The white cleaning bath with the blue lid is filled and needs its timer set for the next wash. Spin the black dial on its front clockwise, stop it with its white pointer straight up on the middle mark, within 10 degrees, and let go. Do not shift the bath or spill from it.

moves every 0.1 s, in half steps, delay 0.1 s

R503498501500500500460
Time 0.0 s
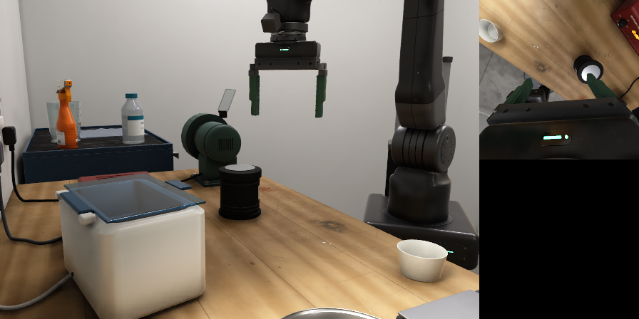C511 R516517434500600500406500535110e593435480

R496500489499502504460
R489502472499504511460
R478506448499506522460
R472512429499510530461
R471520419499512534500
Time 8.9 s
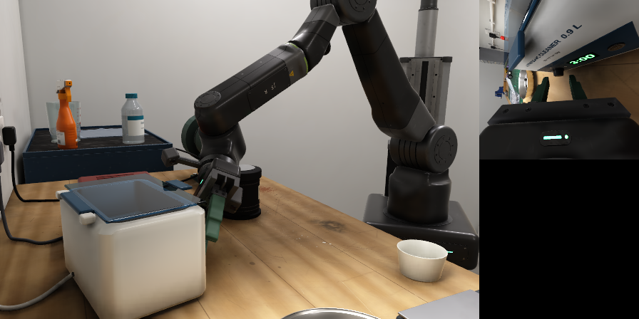C511 R483560386491555417460574553040e547460460

R536434545
R535422541
R527426531
R517442520
R509468508
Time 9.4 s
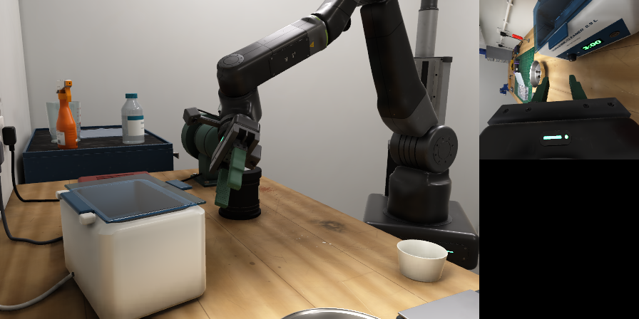C511 R491543396491555417460574553040e560448470

R505488503
hold
hold
hold
hold
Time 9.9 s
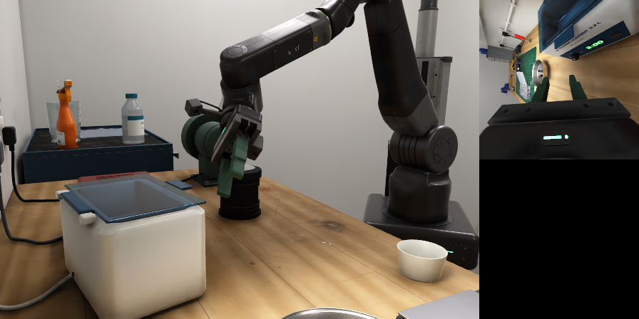C511 R491541396491555417460574553040e563446471

hold
hold
hold
hold
hold
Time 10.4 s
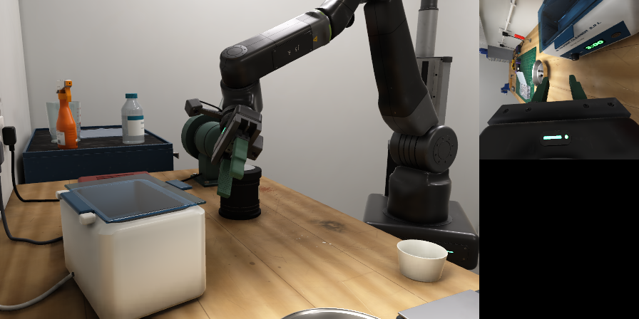C511 R491541396491555417460574553040e563446471

done
